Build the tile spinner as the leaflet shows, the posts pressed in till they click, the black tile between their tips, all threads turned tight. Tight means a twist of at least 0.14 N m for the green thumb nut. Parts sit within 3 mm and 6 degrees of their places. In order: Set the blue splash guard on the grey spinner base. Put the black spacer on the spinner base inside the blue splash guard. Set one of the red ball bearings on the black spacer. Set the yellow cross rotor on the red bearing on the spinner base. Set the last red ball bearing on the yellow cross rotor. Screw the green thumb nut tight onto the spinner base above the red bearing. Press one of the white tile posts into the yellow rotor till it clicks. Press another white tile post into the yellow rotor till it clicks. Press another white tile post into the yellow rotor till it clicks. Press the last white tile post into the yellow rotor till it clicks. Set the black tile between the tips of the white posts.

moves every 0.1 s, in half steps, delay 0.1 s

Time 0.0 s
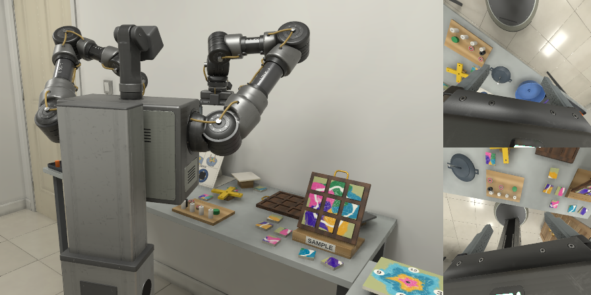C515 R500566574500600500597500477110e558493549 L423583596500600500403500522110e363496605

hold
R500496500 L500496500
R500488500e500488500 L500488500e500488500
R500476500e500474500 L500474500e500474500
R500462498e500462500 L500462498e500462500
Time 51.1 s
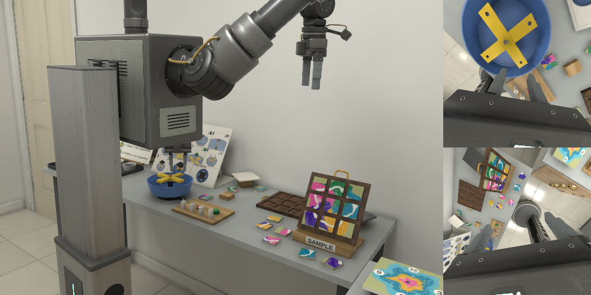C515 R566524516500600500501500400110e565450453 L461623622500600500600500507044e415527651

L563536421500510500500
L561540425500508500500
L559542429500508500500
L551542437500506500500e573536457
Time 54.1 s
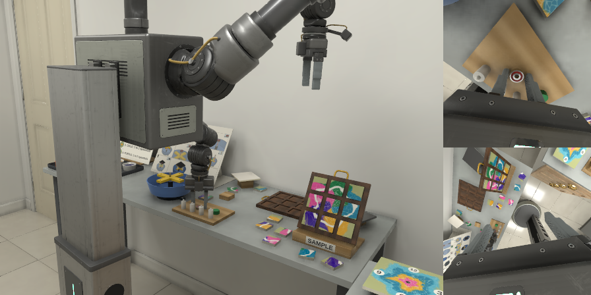C515 R566524516500600500501500400110e565450453 L484652594500600500600500497029e447552632

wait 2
L500496500
L500486500
L500474500
L498458500
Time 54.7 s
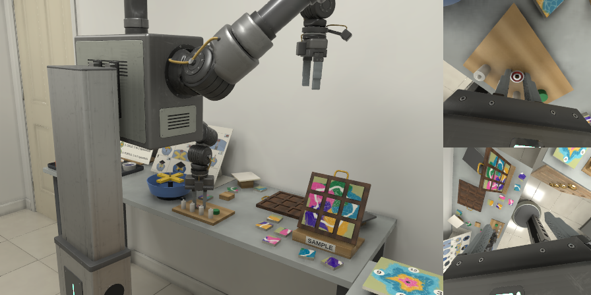C515 R566524516500600500501500400110e565450453 L484651594500600500600500497027e447552633

L498448500e506462514
L500452500
L500462500
L500480500
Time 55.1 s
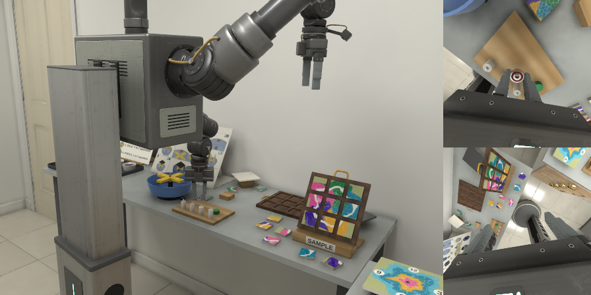C515 R566524516500600500501500400110e565450453 L484642594500600500600500497027e448545635

hold
L500500500
hold
hold
L490492510
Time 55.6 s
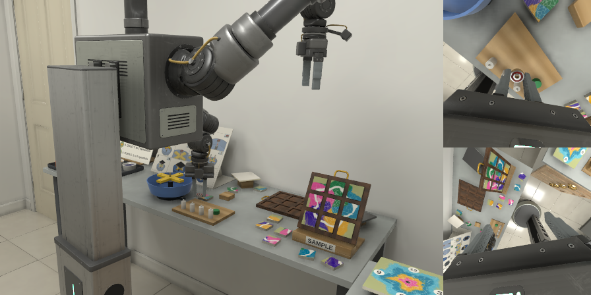C515 R566524516500600500501500400110e565450453 L484639594500600500600500497027e448543636

L480484522
L467472541
L457464555
L447460565
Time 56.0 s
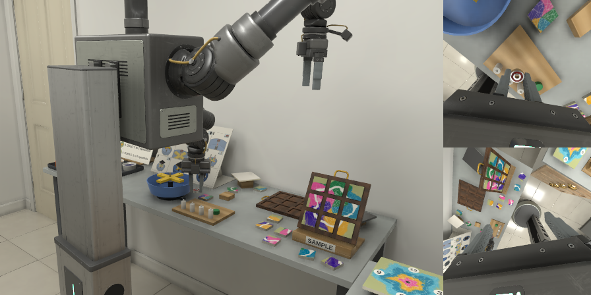C515 R566524516500600500501500400110e565450453 L479635600500600500600500497027e443541639

L441460569
L439464573e415456537
L439470575
L437478575
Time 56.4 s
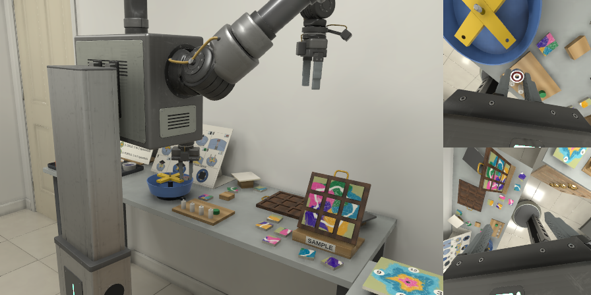C515 R566524516500600500501500400110e565450453 L467627615500600500600500497027e427532648

L437486575
L441494571
L447500567
L457502553
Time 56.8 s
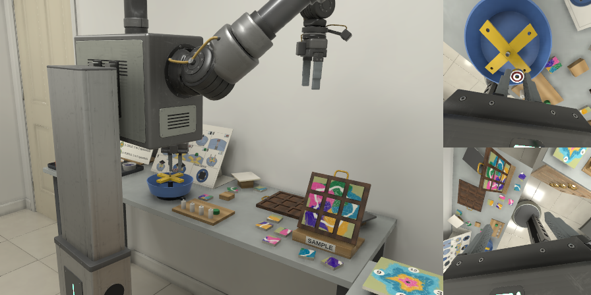C515 R566524516500600500501500400110e565450453 L455625630500600500600500497027e407527652

L471502534
L486502516
L496500506
hold
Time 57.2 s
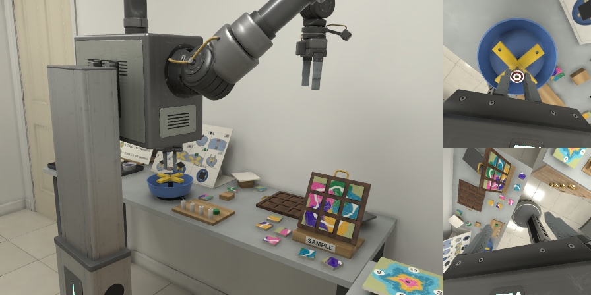C515 R566524516500600500501500400110e565450453 L449625637500600500600500497027e398526652

hold
hold
L500514498
L500526498
L500526500e506508500
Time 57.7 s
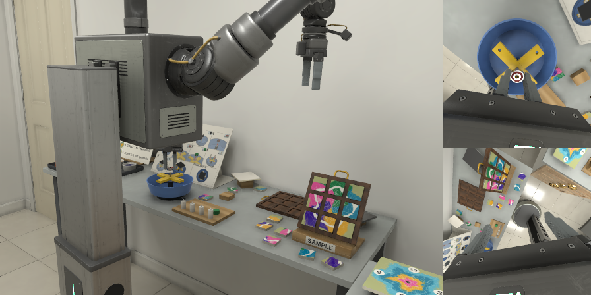C515 R566524516500600500501500400110e565450453 L449626637500600500600500497027e399527652

L500518500
L500510500
L500508498
hold
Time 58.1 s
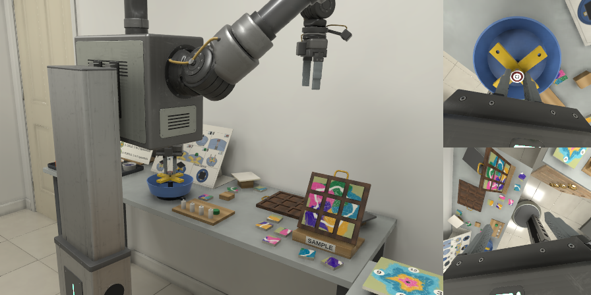C515 R566524516500600500501500400110e565450453 L449630637500600500600500497027e400529652

L500504500
L500504500
L500504500
hold
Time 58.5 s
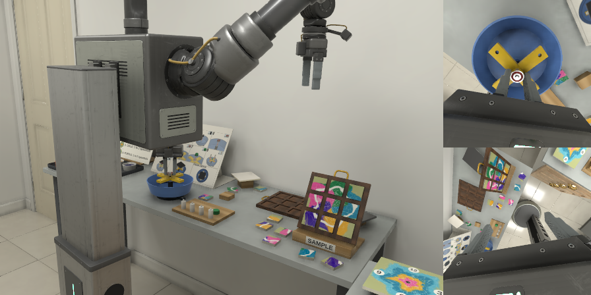C515 R566524516500600500501500400110e565450453 L449631637500600500600500497027e400529652

hold
hold
L500506500
L500514500
hold
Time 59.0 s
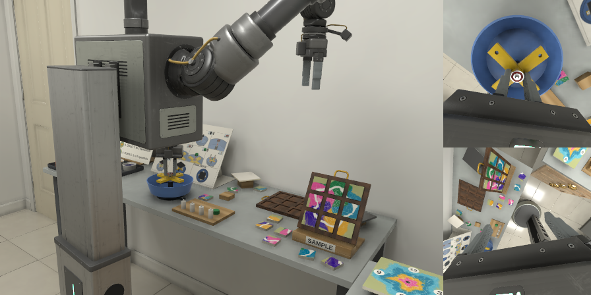C515 R566524516500600500501500400110e565450453 L449633637500600500600500497027e400530652

hold
hold
L498502498500500500516
hold
L500500500
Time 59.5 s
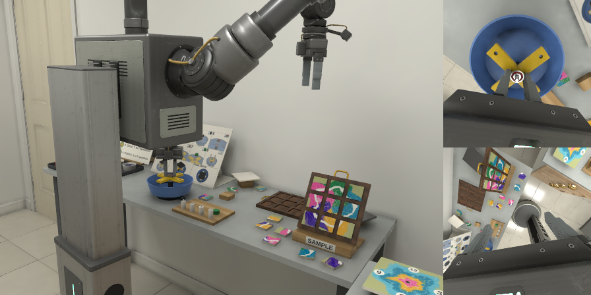C515 R566524516500600500501500400110e565450453 L449634637500600500600500497027e400531651

hold
hold
hold
L500490498
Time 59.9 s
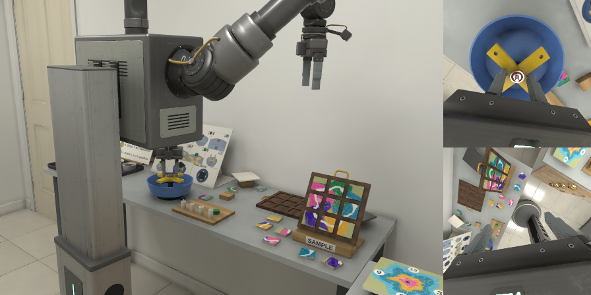C515 R566524516500600500501500400110e565450453 L449634637500600500600500497043e400531651

L500474498
L506458494500498500500
L516448484500496500500
L535454465500494500500
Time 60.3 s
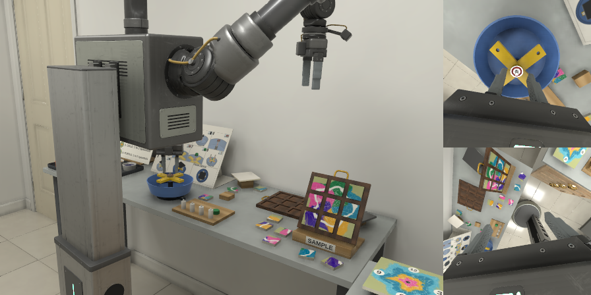C515 R566524516500600500501500400110e565450453 L450627636500600500600500498043e400528652

L555472445500490500500
L569492429500486500500
L577502421500484500500e606512486
L577510421500484502500
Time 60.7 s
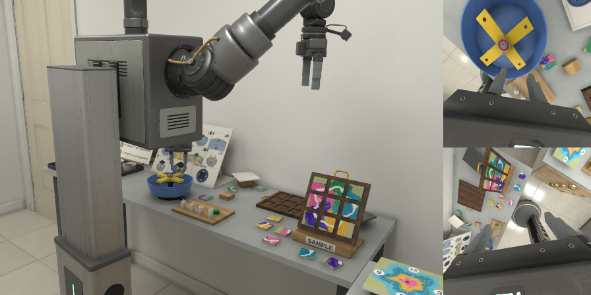C515 R566524516500600500501500400110e565450453 L462623624500600500600500506043e412527652

L577514423500484500500
L575522421498484500500
L573528423500484500500
L573532425500486500500
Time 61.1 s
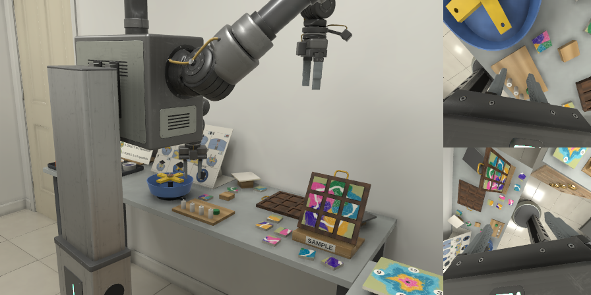C515 R566524516500600500501500400110e565450453 L478626607500600500598500517043e434532646

L573534425500486500500e589534444
L571536427500486500500e583532441
L569536429500486498500e575532437
L557530441500488498500
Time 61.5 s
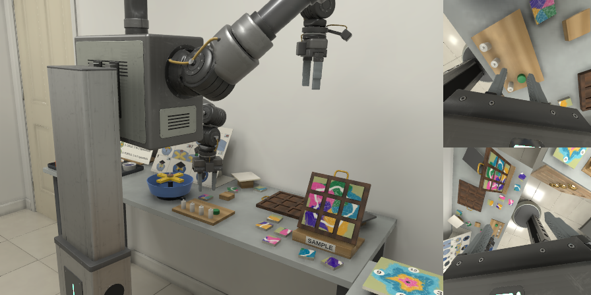C515 R566524516500600500501500400110e565450453 L493634592499600500596501527043e453539634

L541522457500492498500
L524514476500496500500
L510506490500498500500
hold
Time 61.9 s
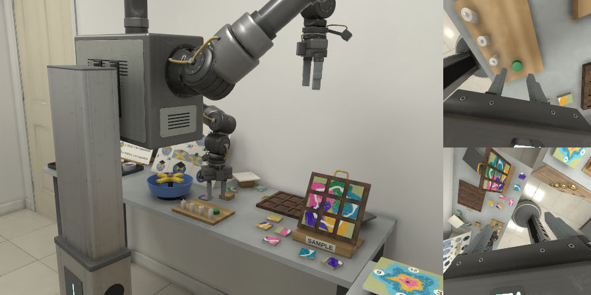C515 R566524516500600500501500400110e565450453 L501638584500600500595500533043e463544624

hold
hold
hold
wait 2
L498518500
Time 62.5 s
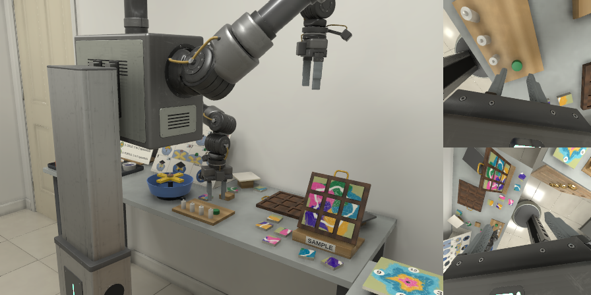C515 R566524516500600500501500400110e565450453 L501638584500600500594500533043e463544624

L498538500
L498554500
L502556500
L500546500
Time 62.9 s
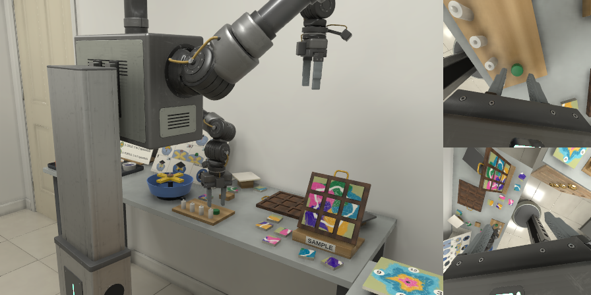C515 R566524516500600500501500400110e565450453 L500646584500600500594500533043e462548622

L498530500
L500514500
hold
L500500500
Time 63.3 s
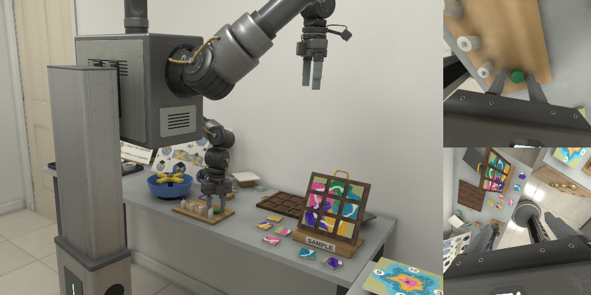C515 R566524516500600500501500400110e565450453 L501652584500600500594500533043e462553620

hold
hold
L500500500500500500471
hold
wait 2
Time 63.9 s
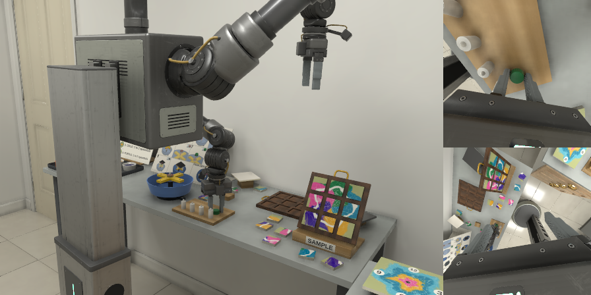C515 R566524516500600500501500400110e565450453 L501652584500600500594500533028e462553620

hold
hold
L500492500
L500480500
L500466500
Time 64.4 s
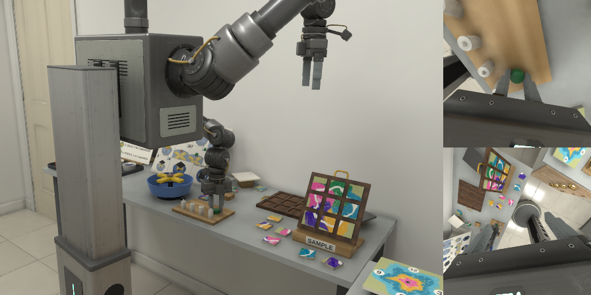C515 R566524516500600500501500400110e565450453 L501651584500600500595500533027e462553620

L498452500
L498448500
L500456500
L500472500
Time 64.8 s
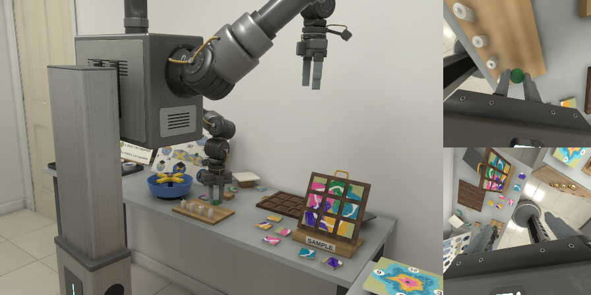C515 R566524516500600500501500400110e565450453 L500641584500600500594500533027e462548623

L500488500
hold
hold
hold
L496498502500494500500
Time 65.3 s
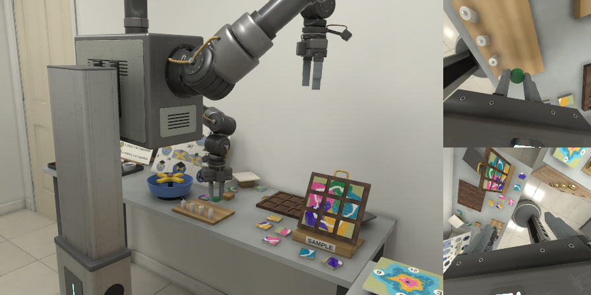C515 R566524516500600500501500400110e565450453 L501639584500600500594500533027e462546624

L494496506500486500500e496492508
L490494510500476500500e496484512
L486492514500468500500e494478516
L482492516500464500500e486486518
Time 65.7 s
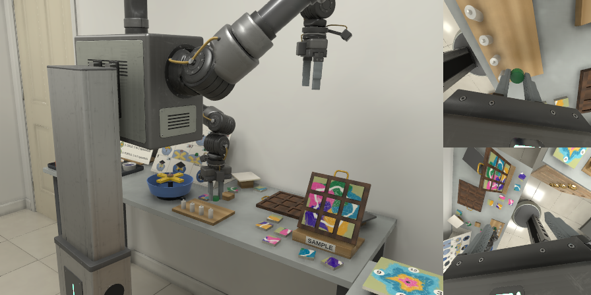C515 R566524516500600500501500400110e565450453 L500638585500600500591500542027e462544625

L482492518500462500500e480494518
L482492518500460500500e478502516
L482492518500460500500e480498516
L484490516500462500500e488482516
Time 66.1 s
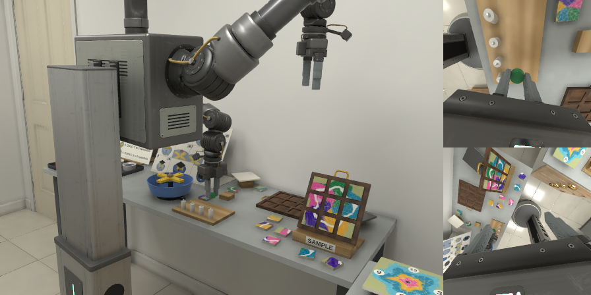C515 R566524516500600500501500400110e565450453 L496636589500600500576500565027e458542629

L484490518500462500500e490476516
L482490516500462500500
L482492516500460500500
L482492516500462500500
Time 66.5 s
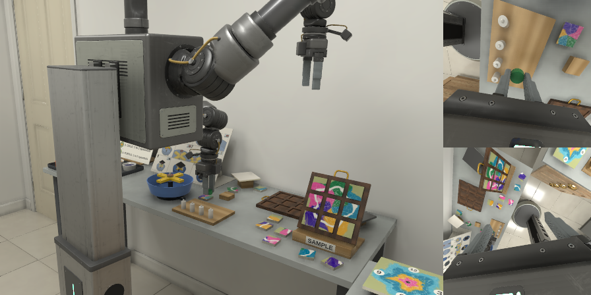C515 R566524516500600500501500400110e565450453 L492634592500600500555500584027e455539632

L482492518500460500500
L482490520500460500500e478488518
L480488520500462500500e484474518
L474486526500462500500e476472522
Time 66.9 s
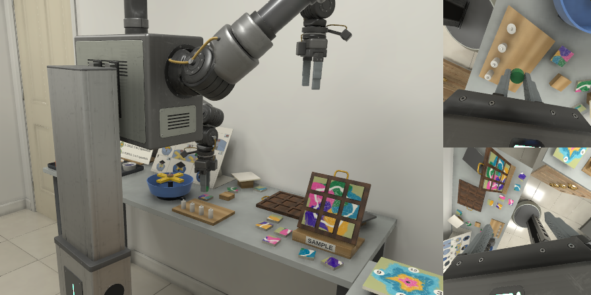C515 R566524516500600500501500400110e565450453 L489633596500600500529500596027e451539636

L469486531500462500500
L465484535500460500500
L463484537498460500500
L463484539498460500500
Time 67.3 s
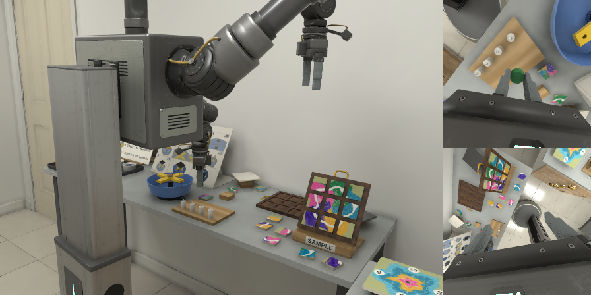C515 R566524516500600500501500400110e565450453 L483630602500600500501500600027e444535641

L463484539500462502500
L461486539500462502500
L461486541500462500500
L457488545500460500500e440484521
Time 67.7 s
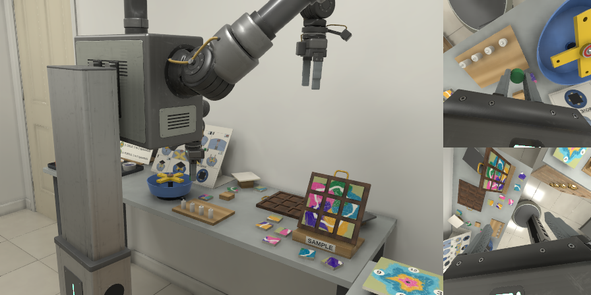C515 R566524516500600500501500400110e565450453 L475626610500600500473500596027e433533646

L453490549500460500500e438482519
L453492549500462500500
L453494549500462500500
L453498549500462500500
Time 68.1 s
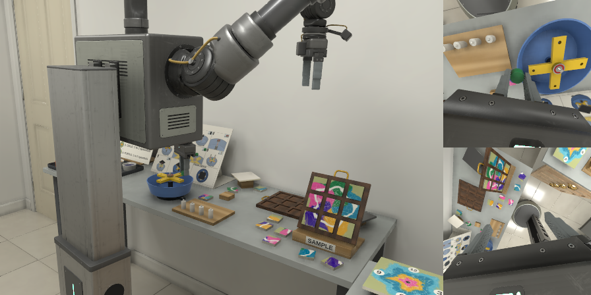C515 R566524516500600500501500400110e565450453 L466624620500600500446500584027e419530650

L449502551502460500500
L449504551502462500500
L451504549500466500500
L461504541500472500500
